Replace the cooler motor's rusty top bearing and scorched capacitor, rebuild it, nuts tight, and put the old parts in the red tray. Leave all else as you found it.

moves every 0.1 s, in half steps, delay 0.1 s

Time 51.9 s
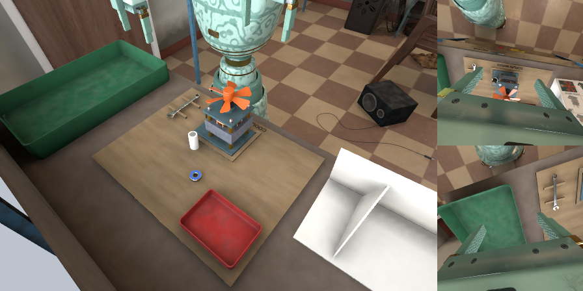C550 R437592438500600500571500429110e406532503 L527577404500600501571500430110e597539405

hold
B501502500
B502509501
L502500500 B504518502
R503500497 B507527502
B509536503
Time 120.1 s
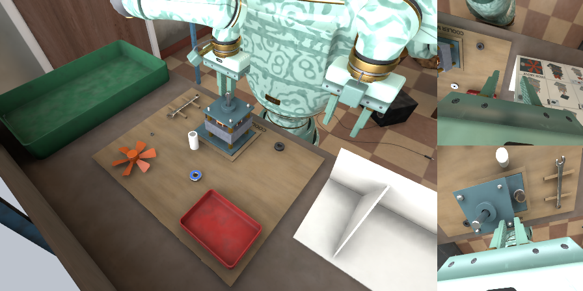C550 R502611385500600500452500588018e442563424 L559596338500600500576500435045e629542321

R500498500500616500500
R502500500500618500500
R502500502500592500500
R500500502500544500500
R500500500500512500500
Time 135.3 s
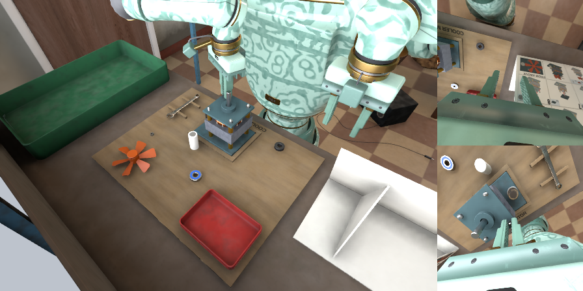C550 R502610385500600500439500579009e442560424 L559596338500600500576500435045e629542321

R500498502500382500500
R500498502500382500500
R500498502500382500500
R500498502500382500500
R500498502500384502500
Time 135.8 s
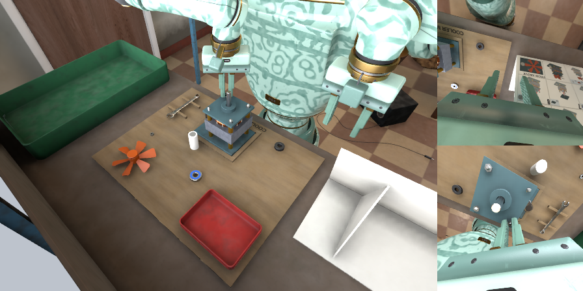C550 R502610385500600500402501482009e442552425 L559596338500600500576500435045e629542321

R500498502500384502500
R500498502500382500500
R498498502500382500500
R498498502500382500500
R498498502500382500500
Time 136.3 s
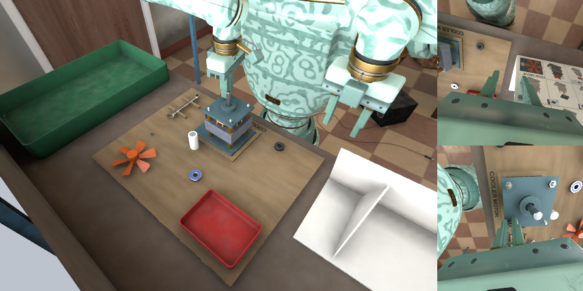C550 R503610385500600500470500405009e444546426 L559596338500600500576500435045e629542321

R498498500500382500500
R498498500500382502500
R498498500498384502500
R498498500498384500500
R498498500500382500500
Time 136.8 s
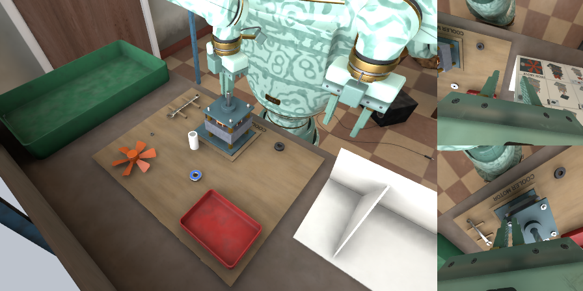C550 R502610385500600500570500429009e445542427 L559596338500600500576500435045e629542321

R498498500500382502500
R500498500500382502500
R500498500500390500500
R500498500498430500500
hold
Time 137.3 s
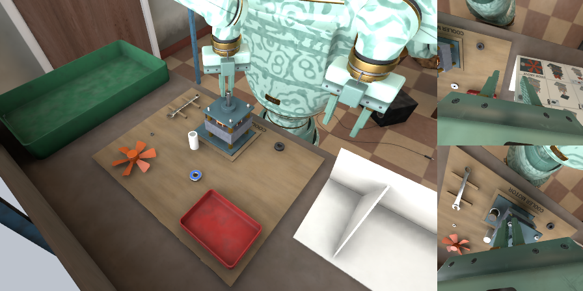C550 R502610385500600500598500517009e446539428 L559596338500600500576500435045e629542321

R500498500500496500500
hold
hold
R500498500500500500510
R500498500500500500509
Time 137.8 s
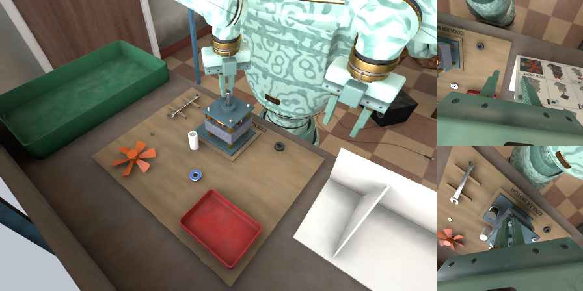C550 R502610385500600500598500518018e446539428 L559596338500600500576500435045e629542321

hold
hold
R500500500500508500500
R500500500500550500500
R500500502500592500500
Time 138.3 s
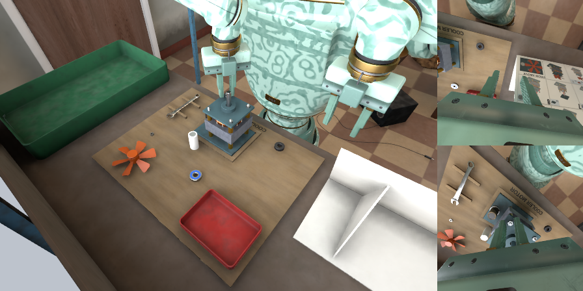C550 R502610385500600500600500503018e446539428 L559596338500600500576500435045e629542321

R500500502500614500500
R500500502500618500500
R502500500500618500500
R502498500500616500500e497518494
R500498500500618500500
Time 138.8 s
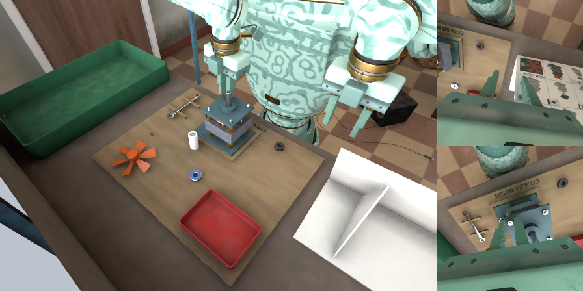C550 R502610385500600500551500414018e445543427 L559595338500600500576500435045e629542321

R500500502500618500500
R500500502500618500500
R500500502500618500500
R500500500498618500500
R500500502498618500500
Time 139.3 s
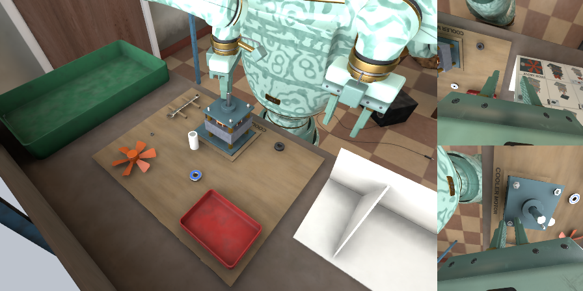C550 R502610385500600500447500415018e443548426 L559596338500600500576500435045e629542321

R500498502500618500500
R502498500500616500500
R500500500500616500500
R500500502500618500500e495530495
R500500502500618500500
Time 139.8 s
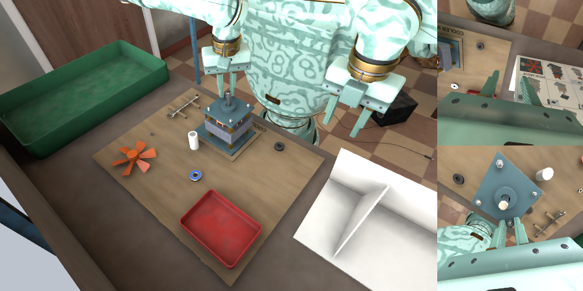C550 R502610385500600500402500519018e442554425 L559596338500600500576500435045e629542321

R502500500500618500500
R502498500500618500500
R500498502500618500500
R500500502500616500500
R500500500500618500500
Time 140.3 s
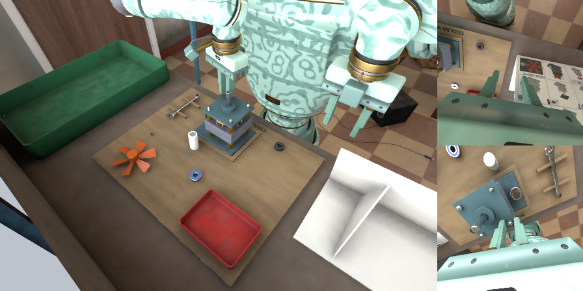C550 R502610385500600500461500592018e442561424 L559596338500600500576500435045e629542321

R500500500500618500500
R500500500500610500500
R502500502500568500500
R502498502500524500500
hold
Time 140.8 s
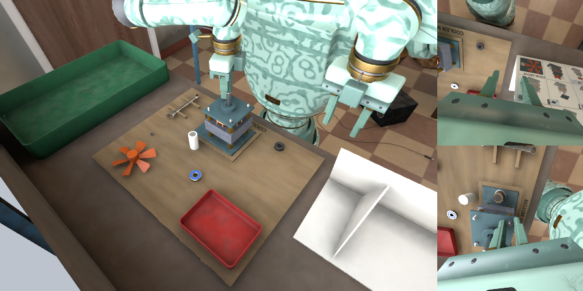C550 R502610385500600500534500594018e442566423 L559596338500600500576500435045e629542321

R500500500500500500500
R500500500500500500482
hold
hold
hold
R500498500500492500500
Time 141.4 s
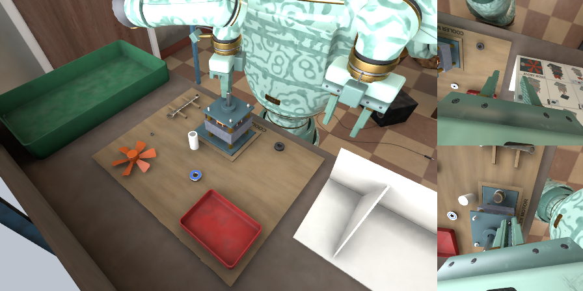C550 R502610385500600500534500594009e442566423 L559596338500600500576500435045e629542321

R500498500500454500500
R500498500500412500500e499482504
R500498500498390502500
R500498500498388502500
R500498500500388500500
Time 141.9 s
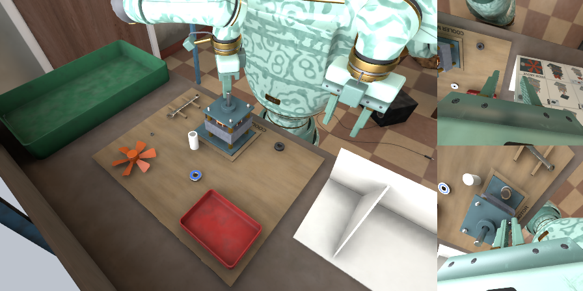C550 R502610385500600500461500592009e442561424 L559595338500600500576500435045e629542321

R500498500500388500500
R500498500500386500500
R500500500500386500500
R500500500498388500500
R500500500498388500500
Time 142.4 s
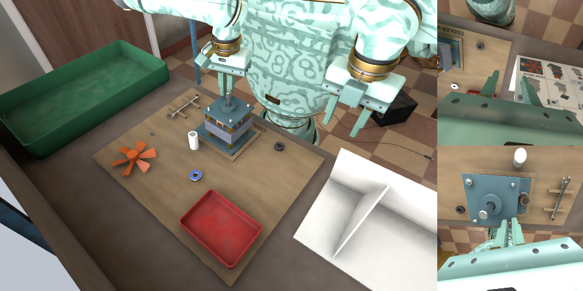C550 R502610385500600501403500522009e442554425 L559595338500600500576500435045e629542321

R500500500500386500500
R500500500500386500500
R500500500500388500500
R500500500500388500500
R500500500498388500500
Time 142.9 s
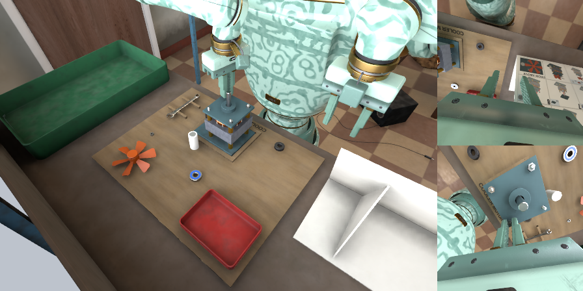C550 R502610385500600500440501420009e443548426 L559596338500600500576500435045e629542321

R500500500498386500500
R500498500500386500500
R500498500500388502500
R500496500500388502500
R500496500500386500500
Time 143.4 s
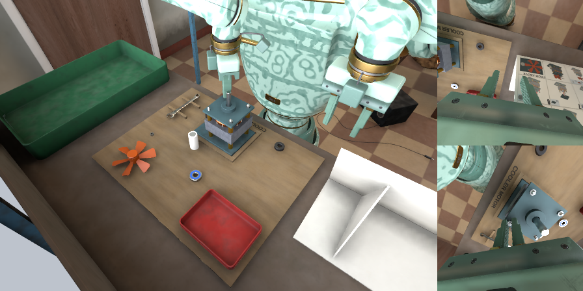C550 R502609385500600500529500404009e445543427 L559596338500600500576500435045e629542321

R500496502500386500500
R500494502500388500500
R500494500500388500500
R500494500500394500500
R500498502500434502500
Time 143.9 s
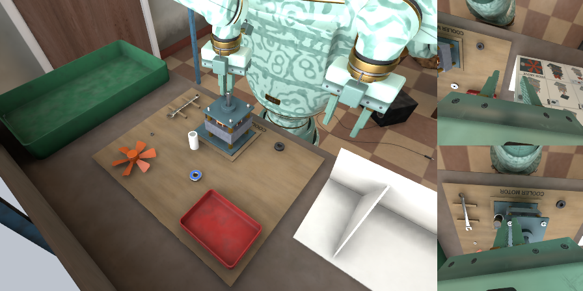C550 R502609385500600500597500477009e446539428 L559595338500600500576500435045e629542321

R500498502500476502500
hold
hold
R496484501500502500500
R488468500500506500500
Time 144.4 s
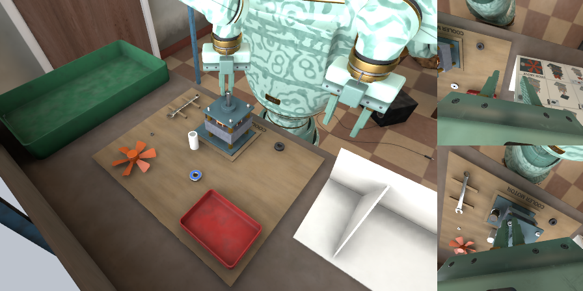C550 R502608385500600500600500497009e446538428 L559596338500600500576500435045e629542321

R467474500500516500500
R447492500500526500500
R424512498500538500500
R410528498500546500500
R406546497498552500500
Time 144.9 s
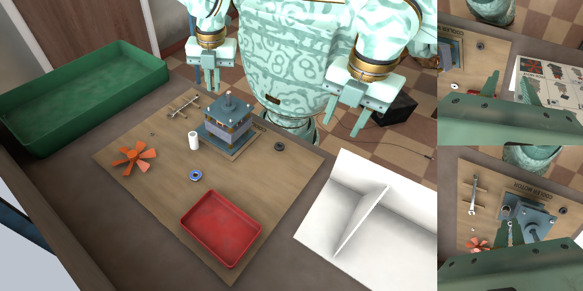C550 R489606384500600500596500474009e440540438 L559596338500600500576500435045e629542321

R408558497498554500500
R408564499500554502500
R410564498500552502500
R416560497500550502500
R422556498498546500500
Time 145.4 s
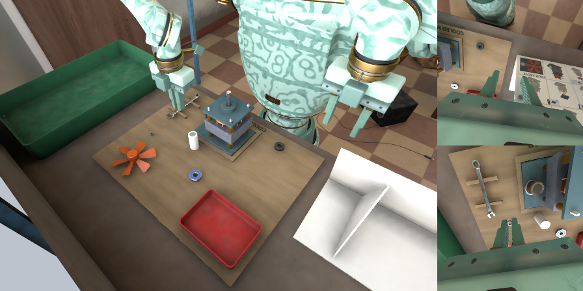C550 R462623384500600501570500428009e433551447 L559596338500600500576500435045e629542321

R441552499498534500500
R461548499498522502500
R482540499500510502500
R496532499
R502522500
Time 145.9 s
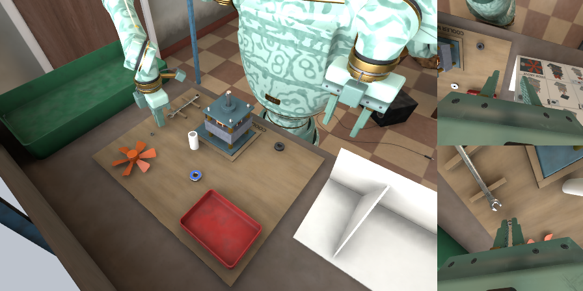C550 R453635383500600500555500417009e431558449 L559596338500600500576500435045e629542321

R502516500
hold
hold
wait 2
R500498502500500500515
R500496502
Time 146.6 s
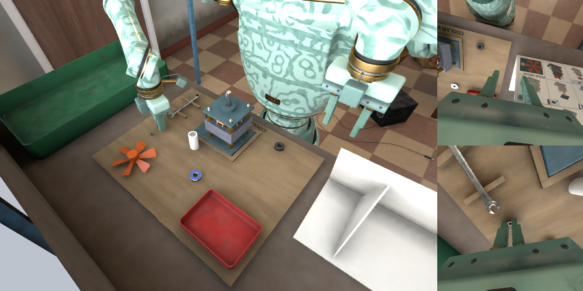C550 R453638383500600500556500417009e431559448 L559596338500600500576500435045e629542321

hold
hold
hold
R502478500500504500500
R506458501500510500500
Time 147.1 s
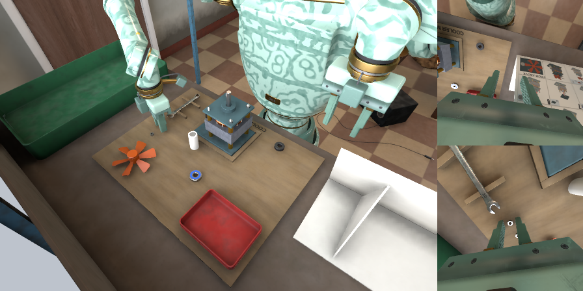C550 R453634383500600500554500416024e431558449 L559596338500600500576500435045e629542321

R519456503498534500500
R532464506500560500500
R542468506500582500500
R550468507500594500500
R552468509500600498500
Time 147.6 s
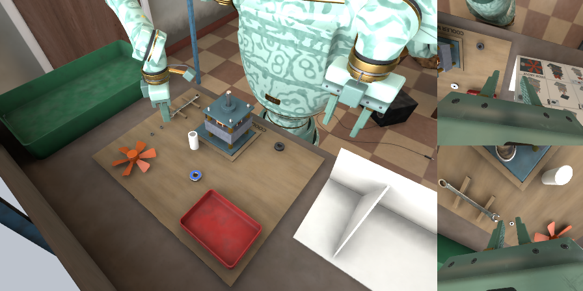C550 R461626384499600500500500400024e432555449 L559596338500600500576500435045e629542321

R552468509500600498500
R552470509500600500500
R552470509500600500500
R552470509500600498500
R552470509500600498500
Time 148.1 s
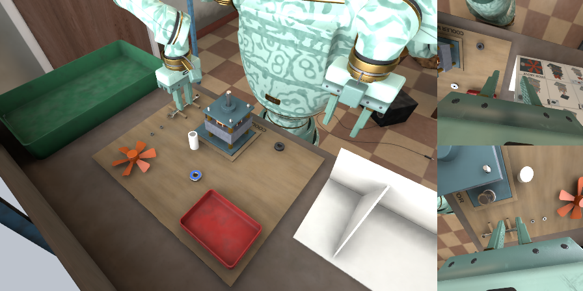C550 R475617387500600500420500440024e433556445 L559596338500600500576500435045e629542321

R552470507500600500500
R550468507500602500500
R552468509500600498500
R552470509500600498500
R552470509500600500500
